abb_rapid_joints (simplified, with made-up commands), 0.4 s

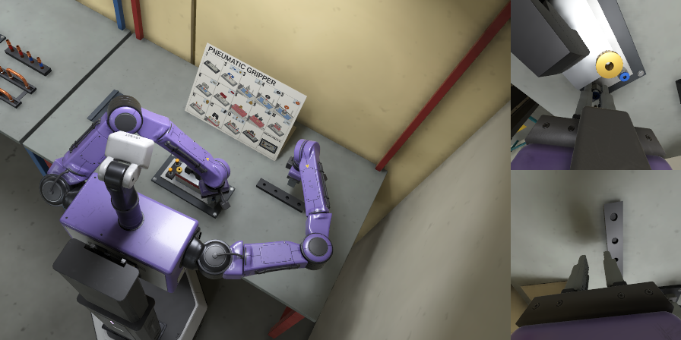R joints 95 66 84 95 58 108 88, 521 -359 83, 0 0 -100, -100 6 0, 30. L joints 133 -16 58 99 -27 -58 139, 331 -123 54, 0 0 -100, 64 -77 0, 17. Torso joints 692. Base. Camera -275 -341 1547, 46 8 -88, 40 -91 13
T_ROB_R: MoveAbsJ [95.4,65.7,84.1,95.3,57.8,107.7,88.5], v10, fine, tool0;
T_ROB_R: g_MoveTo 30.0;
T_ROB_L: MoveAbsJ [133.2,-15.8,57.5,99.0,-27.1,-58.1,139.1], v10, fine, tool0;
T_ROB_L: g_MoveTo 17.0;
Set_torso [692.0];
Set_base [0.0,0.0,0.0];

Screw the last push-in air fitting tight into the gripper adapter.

T_ROB_R: MoveAbsJ [95.4,65.6,84.1,95.2,57.9,107.7,88.4], v10, fine, tool0;
T_ROB_L: MoveAbsJ [130.9,-15.3,57.9,98.8,-30.0,-58.8,141.0], v30, fine, tool0;
T_ROB_L: g_MoveTo 0.4;
